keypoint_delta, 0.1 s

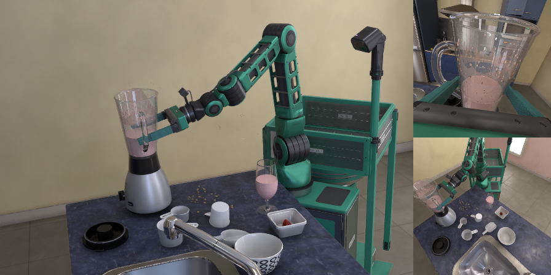R -277 649 1767, -93 25 -27, -28 0 96, 128. Camera 932, -2 36 93, 100 6 0

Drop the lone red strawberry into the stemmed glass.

R508497502500499500500499500
